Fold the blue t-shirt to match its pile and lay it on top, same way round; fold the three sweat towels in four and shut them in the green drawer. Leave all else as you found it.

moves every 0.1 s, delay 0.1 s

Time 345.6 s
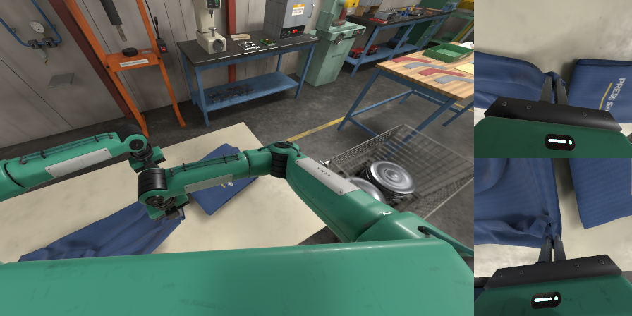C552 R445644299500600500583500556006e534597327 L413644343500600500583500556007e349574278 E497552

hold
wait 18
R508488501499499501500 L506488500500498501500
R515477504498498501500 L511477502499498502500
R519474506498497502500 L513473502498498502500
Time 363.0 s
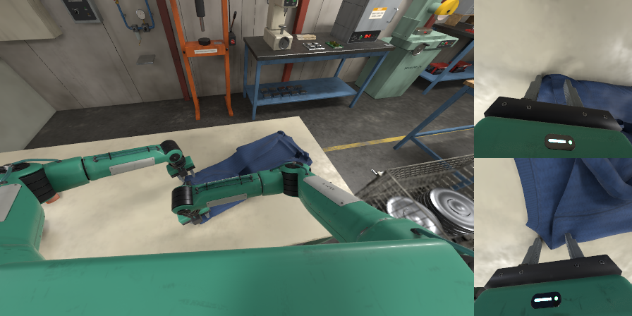C552 R460674304508600504589492546050e547615320 L436672356508600504588492546046e365587297 E497552

R504501501501500500497
L503501500500500500497
R503501500500500500497
R504501501 L502501499500500500497
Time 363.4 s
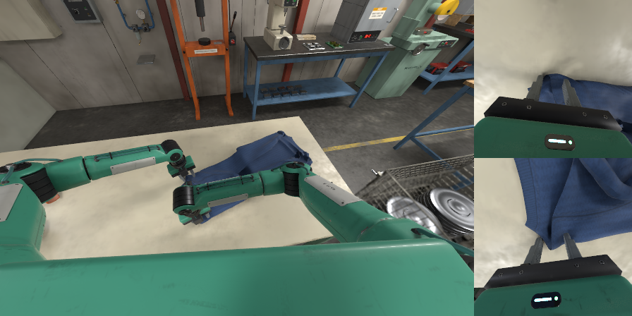C552 R460674305507600504589492546044e548615320 L437672357508600504588491546041e366587297 E497552

R504501501500500500497 L503501500
L503501500500500500497
R502501500500500500497
R503501500 L502501499500500501497
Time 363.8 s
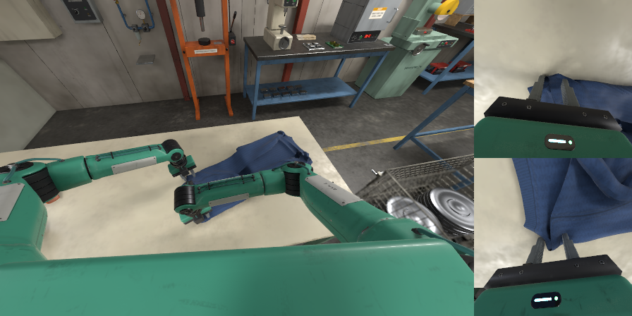C552 R461674305507600504589492546038e548614320 L438672357508600504588491546035e366587298 E497552

R503501500500500500497 L503501499
L503500500500500500497
R503501500500500500497
L502501499500500500497
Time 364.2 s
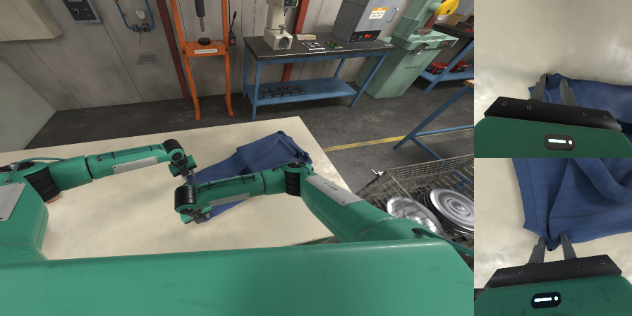C552 R462674305508600504588491546030e549614320 L438672357508600504588491546030e367587298 E497552

R503501500500500501497 L503501499
R503501501 L503501500500500501497
R503501501500500500497 L503501500
L503501499500500500497
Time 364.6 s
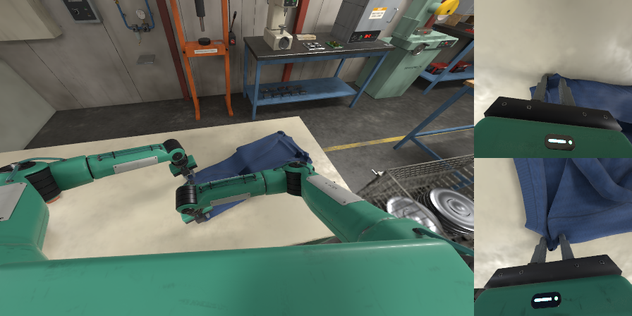C552 R462674306507600504588491546026e550614320 L439672358508600504588491546025e367587299 E497552

R503501500500500500497 L503501499
L503501499500500500497
R503501500500500500497 L503501500
R503501501 L503501500500500501497e503498504
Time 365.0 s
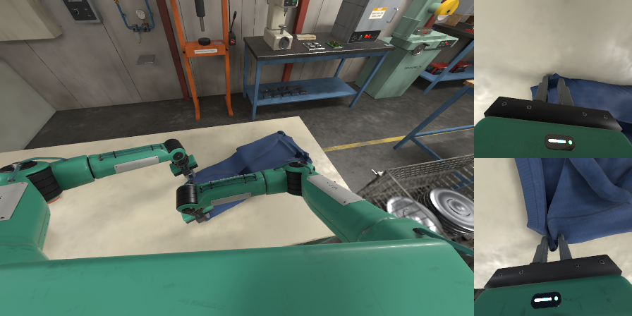C552 R463673306508600504588491546021e550614320 L439672358508600504588491546020e368588299 E497552

R503501501499500501497
R504501500 L503501500500500500497
R503501500500500500497
R502501500 L502501499500500500497
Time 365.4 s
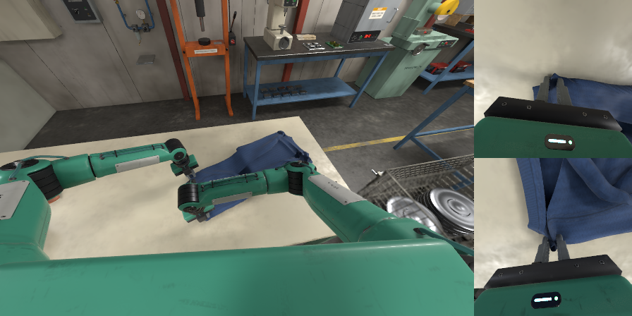C552 R464673307507600504589492546014e551614321 L440672358508600504588491546016e368587300 E497552

R502501499500500500497 L502501499
L502501499499500501497
R501501499500500500497
L501501499500500500500
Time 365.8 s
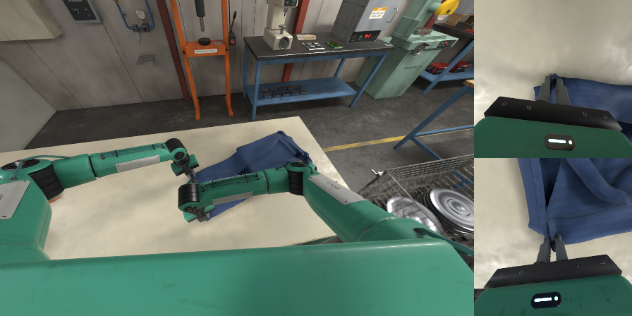C552 R464673307508600504589491546011e551614321 L441672359508600504588491546012e369587300 E497552

L500501498500500500497
hold
R501502499500499501497 L501502499500500500497
hold
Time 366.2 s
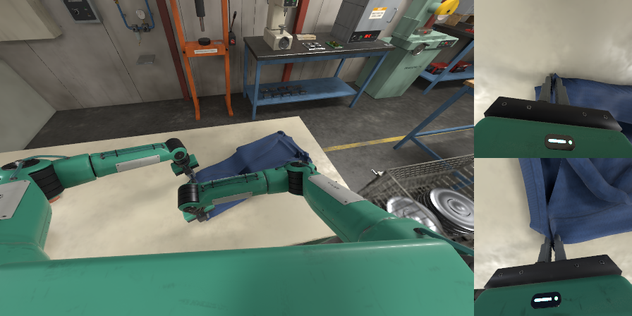C552 R464673307508600504589491546007e551614321 L440672358508600504588491546010e368587300 E497552

R501501499500500500500 L500501499500500501497
hold
R501501499500500500497 L501502499
R501501499500500500504
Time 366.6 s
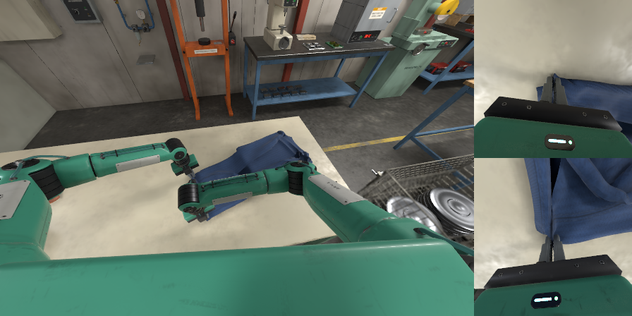C552 R464673307508600504588491546004e551614321 L441672359508600504588491546005e368587300 E497552

hold
L500502499500500500504
hold
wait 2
R503495500499500502500 L502495499500500502500
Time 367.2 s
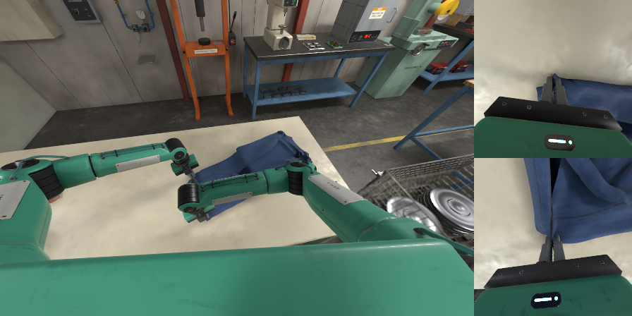C552 R464673307508600504588491546004e551614321 L440672359508600504588491546005e368587300 E497552

R504488501498500503500 L504489500499500503500
R505484501499500503500e509492506 L506485502499501503500
R505483501499500502500 L506484502499500503500
R504483501499500502500 L505483501499500503500
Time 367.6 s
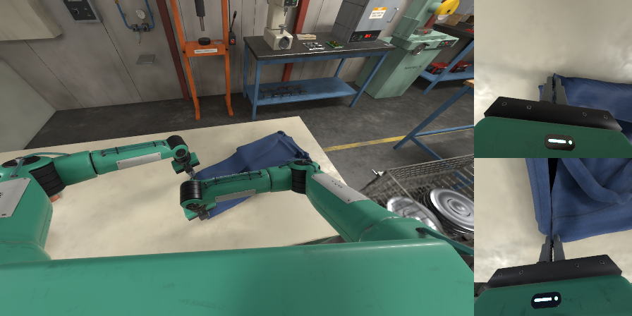C552 R465669307505600503589494546004e554612322 L442668359505600503589494546005e370585301 E497552

R504483500499500503500 L504483501498500502500
R504483501499500503500 L504484501498500502500
R504485501498500502500 L504485501499500503500
R503491500 L503491500
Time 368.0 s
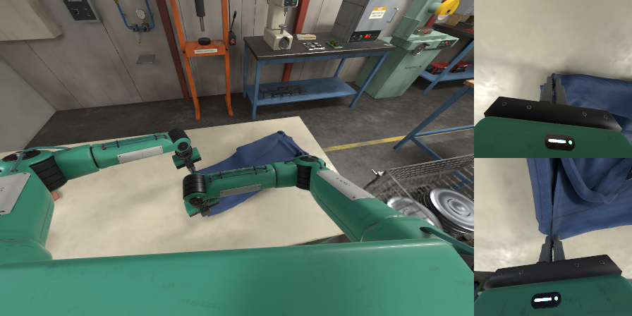C552 R467662308501600501589499546004e558610324 L443661360502600500589498546005e371583304 E497552

hold
L500499499
hold
hold
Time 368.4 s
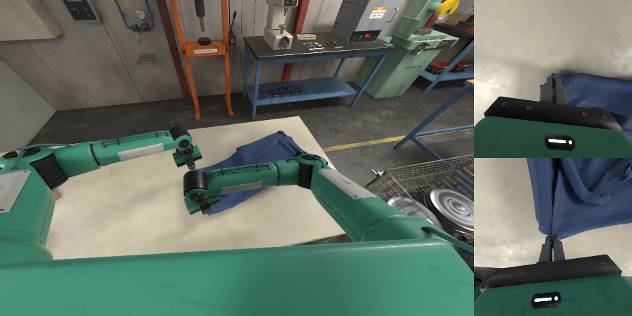C552 R467660308501600500589500546004e558610324 L444659360500600500589500546005e372582305 E497552

hold
R502499499 L502499499
hold
hold
hold
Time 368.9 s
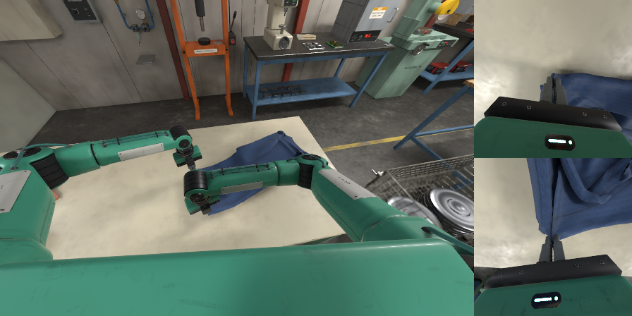C552 R467660308501600500589500546004e559610324 L444659360500600500589500546005e372582305 E497552

L501499499
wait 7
R509490503 L508490503
R517480507 L515481507e510493511
R520477509 L518477509e513490514
R519477509 L517478509e513491513
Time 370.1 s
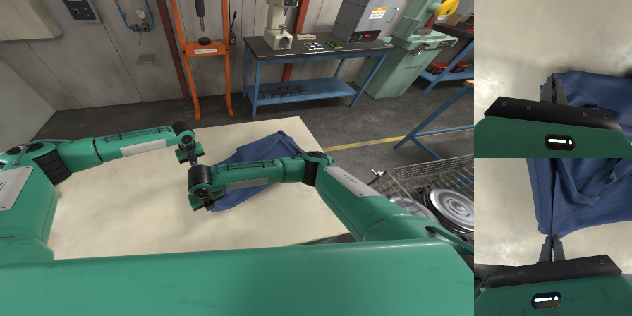C552 R472654310500600500589500546004e562608325 L448654362500600500589500546005e374580307 E497552

R518477508 L516478509
R518477508 L516478508
R518477509 L516477508
R518477509 L517478508
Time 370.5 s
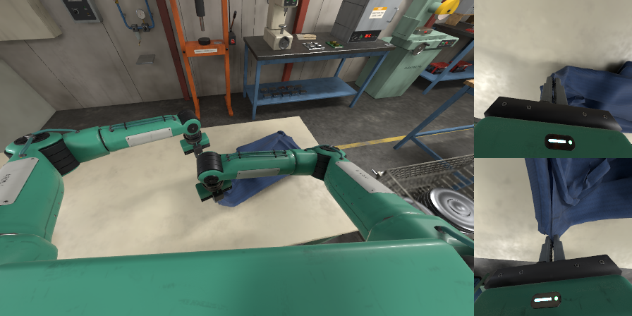C552 R481643315500600500589500546004e572601328 L456643367500600500589500546005e380575313 E497552

R519478509 L517478508
R519477509e520475508 L517478509
R518478508e520466511 L516479508
R518477509500500500500 L516478508
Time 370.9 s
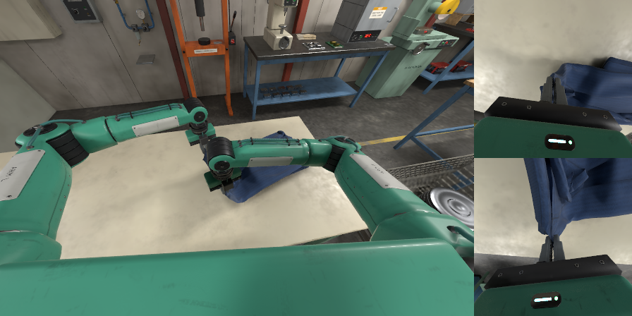C552 R487635319500600500589500546004e577595330 L462635370500600500589500546005e384573317 E497552

R518477508 L516478509
R518477509 L517478509
R519478510500500501500 L518478510e519488511
R519479510 L518479511499500501500e523488512
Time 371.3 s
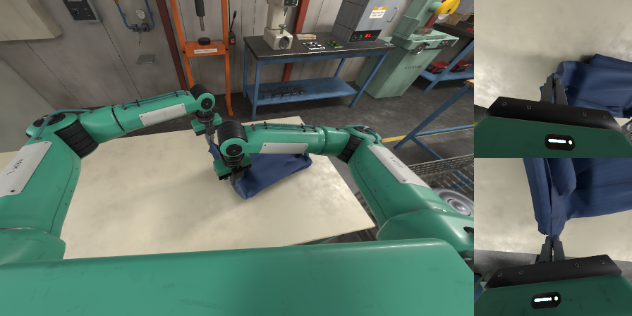C552 R495625324500600500589500546004e585586332 L469626375500600500589500546005e391569321 E497552

R519479510499500501500e522474500 L519479511e524489511
R518479511499500501500e523470500 L519479510500500501500
R518479511e521480497 L518479510500500501500
R518479510500500501500e518486495 L517479511500500501500
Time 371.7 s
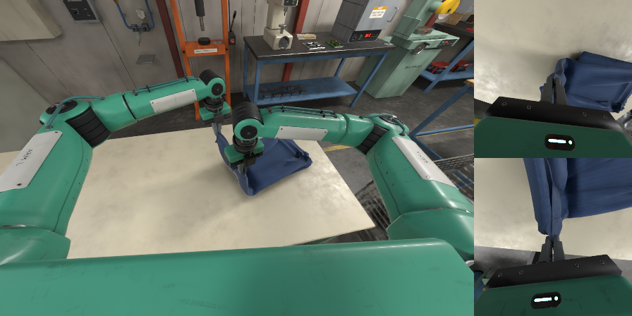C552 R503616329498600499589502546004e595576331 L477617380498600499589502546005e400563326 E497552

R518479510499500501500 L518479511500500501500
R518479510499500501500 L518479510500500502500
R518479511500500501500 L518479511
R518480511500500501500 L518480512500500501500
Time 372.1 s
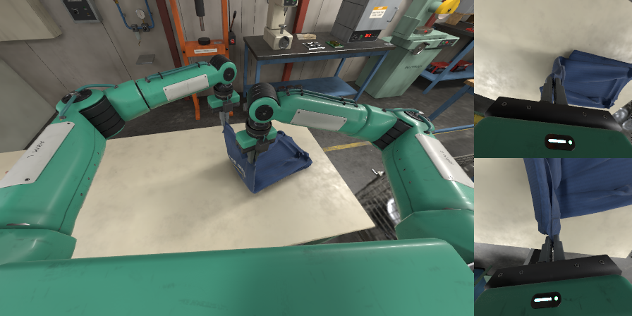C552 R511607334496600498589504546004e603570329 L485608385496600498589504546005e411558329 E497552

R520483512499500502500 L520484512499500502500
R521487514499500503500 L521487514499500503500
R522489515499500503500 L522488515499500503500
R521489514499500502500 L520489513499500503500
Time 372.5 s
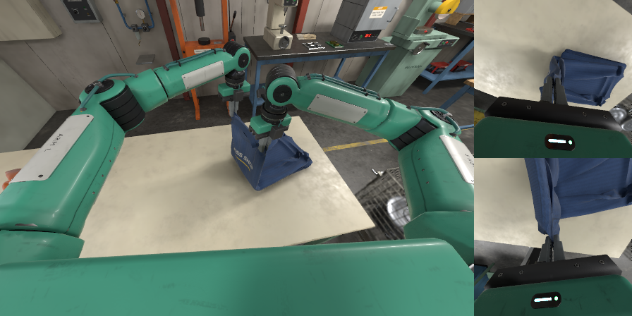C552 R520600340493600497588508546004e612567325 L494601391493600496588508546005e425554332 E497552

R512493507499500501500 L511493507
R502497501 L502497501
R497499499
hold
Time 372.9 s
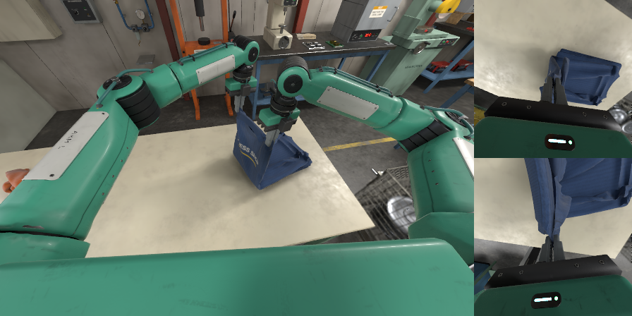C552 R524598344491599495588510546004e616566322 L498599394491599496588510546005e435552332 E497552

L499499499
hold
hold
R498499498
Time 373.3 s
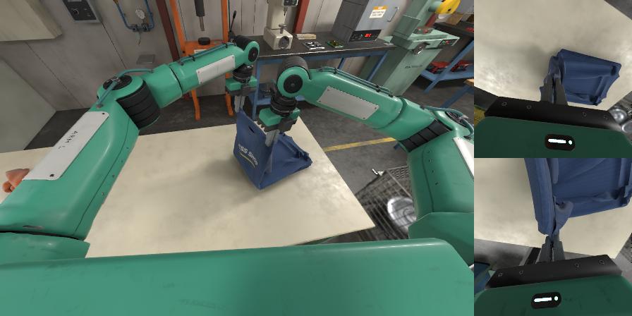C552 R525598344491600495588510546004e616566322 L498599395491599496588510546005e435552332 E497552

hold
hold
hold
hold
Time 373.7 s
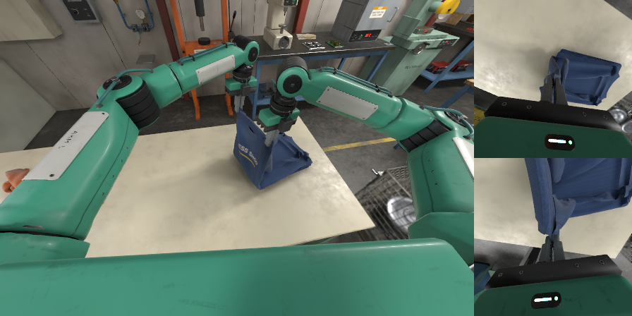C552 R524598344491600495588510546004e616566322 L498599395491599496588510546005e436552333 E497552

hold
hold
hold
hold
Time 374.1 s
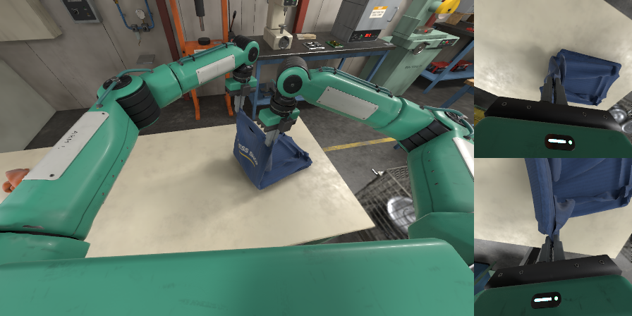C552 R524598344491600495588510546004e616566322 L498599395491599496588510546005e435552332 E497552

hold
hold
hold
hold
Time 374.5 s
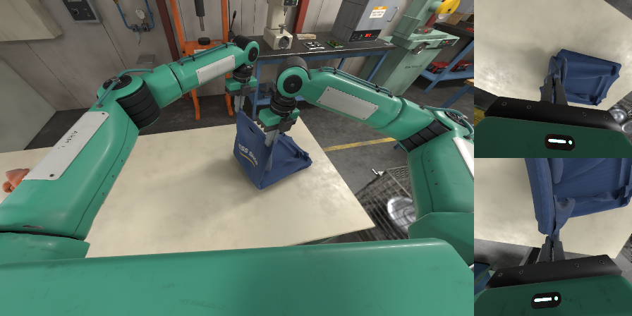C552 R524598344491600495588510546004e616566322 L498599395491599496588510546005e435552332 E497552

hold
hold
hold
hold
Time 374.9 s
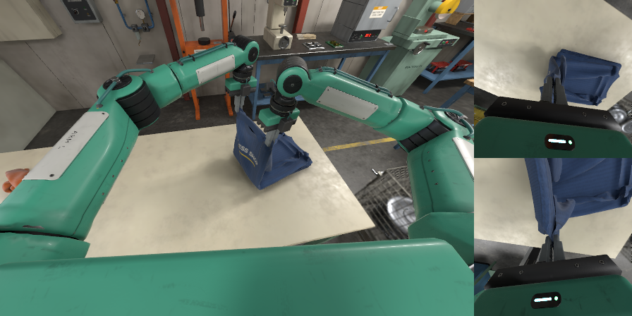C552 R524598344491600495588510546004e616566322 L498599395491599496588510546005e435552332 E497552

hold
hold
hold
hold
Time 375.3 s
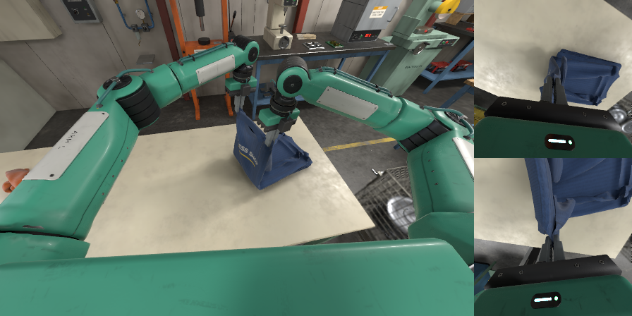C552 R524598344491600495588510546004e616566322 L498599395491599496588510546005e435552332 E497552

hold
hold
hold
hold
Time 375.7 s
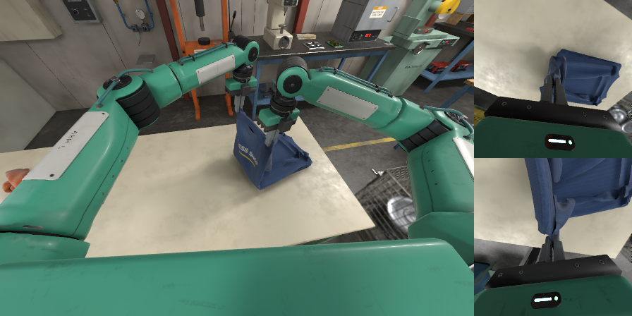C552 R524598344491600495588510546004e616566322 L498599395491599496588510546005e435552332 E497552

hold
hold
hold
R503495504500500501500 L502496504499500501500
R506492509499500502500 L506492509
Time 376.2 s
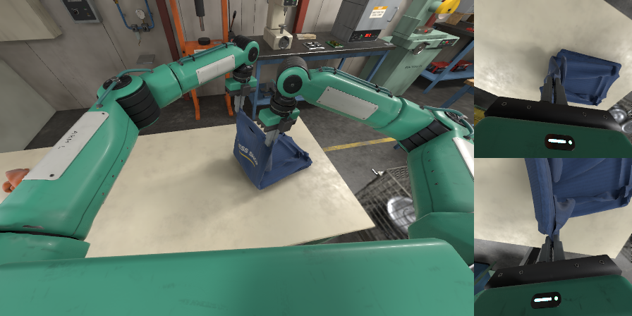C552 R525598344491599495588510546004e616566322 L498599395491599495588510546005e436552333 E497552

R509491511499500502500 L509491510499500502500
R509491511499500502500 L508491511
R508490510499500502500 L507491511500501502500
R506491509 L506491509500501502500
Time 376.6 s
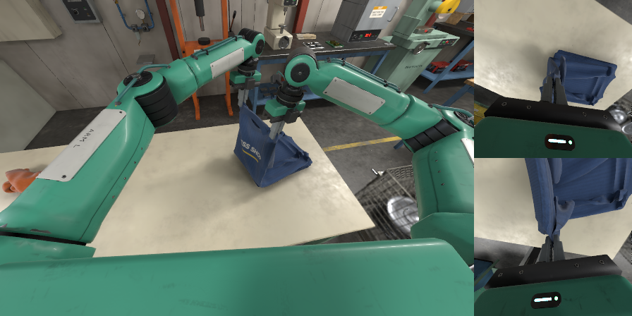C552 R528594349488599494588514546004e618565320 L502595400488599493588513546005e448550331 E497552

R503494505500500501500 L503494504500500502500
hold
hold
hold
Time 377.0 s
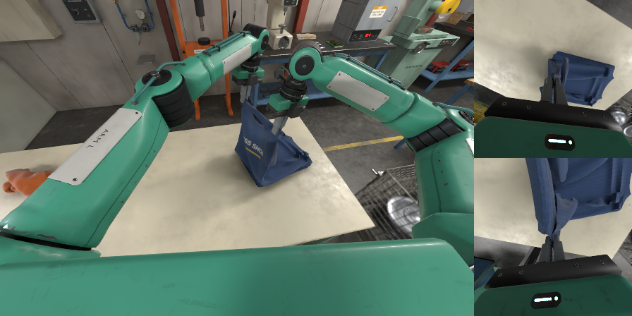C552 R530593352486599493588515546004e619565320 L504593403486599493588515545005e458548329 E497552

hold
hold
R499499498 L498499496
R498498498 L496499495
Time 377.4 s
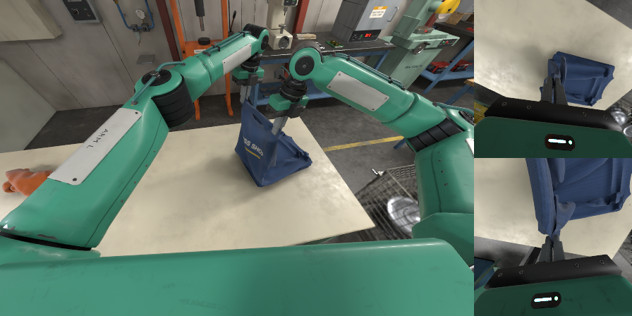C552 R530593352487599493588515546004e619565320 L504593403486599493588515546005e458548329 E497552

R497498499
hold
hold
hold
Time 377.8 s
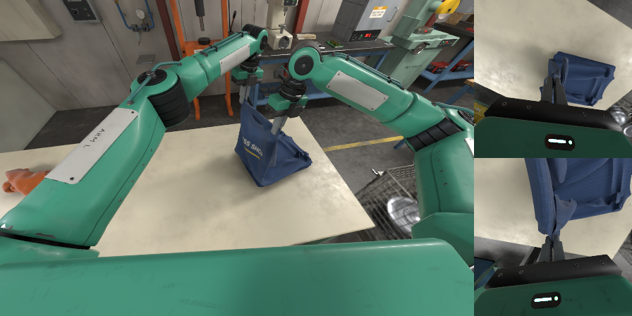C552 R530592352487599493588515546004e619564320 L503593402486599493588515546005e456548330 E497552

hold
hold
R498499498 L497499497
R496499498 L495499497 B501499499
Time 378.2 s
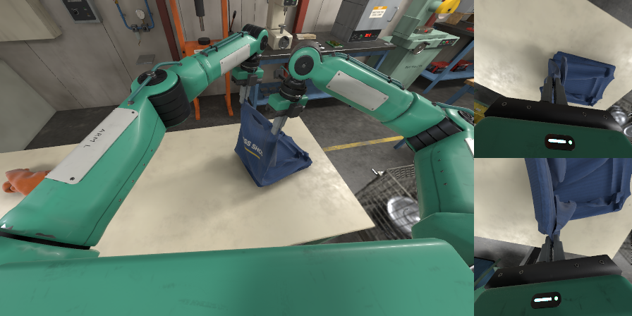C552 R530592352487599493588515546004e619564320 L503593402486599493588515546005e456548330 E497552

R494499497 L493499496500499500500 B502498497
R493499497500499500500 L491499495 B503498496
R492499496 L489499494500499500500 B504497495
R489499495500499500500 L486499493500499499500 B504496494
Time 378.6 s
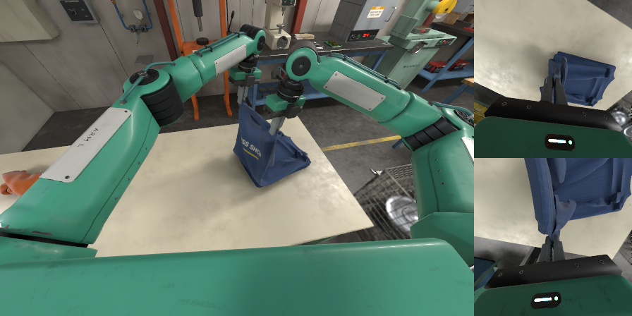C552 R527593351487599493587515546004e617565321 L500593401486599493587515546005e451548331 E497552

R487499494500498500500 L484499493500498499500e480498503 B505495492
R486499494500498500500 L483498492500498500500 B506494491
R485499493500498500500 L482498491500498500500 B507494490
R484499493500498500500 L480499490500498500500 B507493490
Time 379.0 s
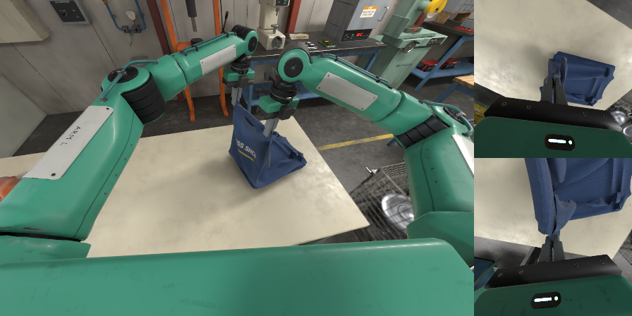C552 R521593348487599493586515549004e613565324 L493594398487599493586515549005e438548332 E497552

R481499492500498500500 L477499489500498500500 B508492489
R480499491500497500500 L475499488499497500500 B509492488
R480499490500497500500 L475499488499497500500 B509492486
R479499490500497500500 L473499487500497500500 B510491486
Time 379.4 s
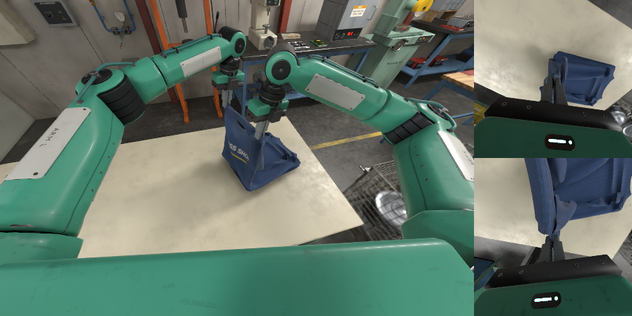C552 R514593346487599492584515552004e607565327 L484594394487599492584515552005e426549331 E497552

R477499489500497500500e483498509 L472498485500497500500 B510490485
R477499488500497501500 L472498485500497500500 B511490484
R477499487500497501500 L472498485500497500500 B511490484
R476499487500497500500 L471498484499497500500e471500492 B511489484
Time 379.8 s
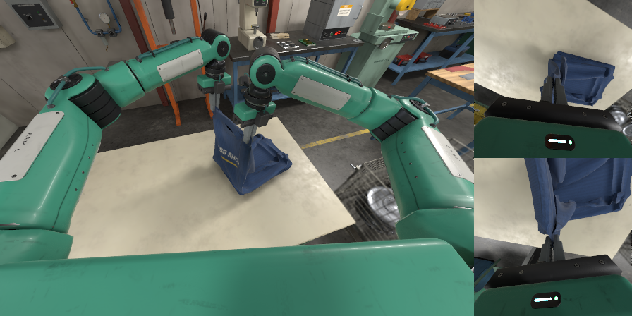C552 R505593341487599492582515556004e599564331 L472594388488599492582515556005e411550329 E497552

R475499487500497500500 L470499483499497500500e471499491 B511489483
R476499486500497500500 L470498482500496500500 B512489483
R476499486500496500500 L469498481500496500500 B513489482
R475499486500496500500 L469499481499497500500 B512488482
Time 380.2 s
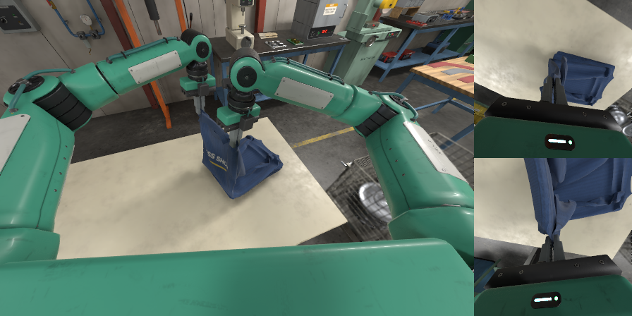C552 R494592336488599491579515560004e589564334 L459593381488599492579514560005e396549324 E497552

R475499485500497500500 L470499481499497500500 B512488482
R477499484500497501500 L471499480500496501500 B512489483
R478499483500496501500 L472498479500496501500 B512489483
R477499484500496500500e476496504 L472499479500497500500e474499483 B512489483
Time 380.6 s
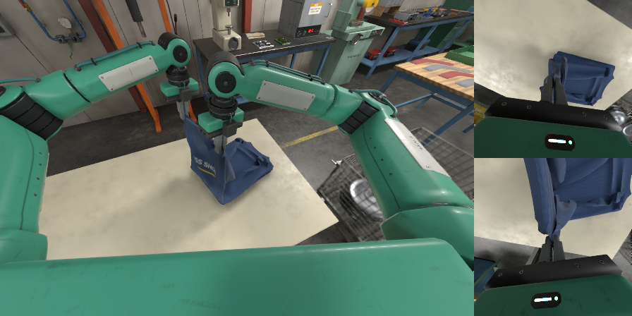C552 R483592329488599491575515564004e578563337 L446593373488599491575515564005e382551317 E497552

R477499484500497500500 L473499480500497500500 B512489483
R478499484500497500500 L474499480500497500500 B512489483
R480500484500497500500 L475499480499497500500 B511489483
R481499485500497501500 L476498481499497500500 B511490484
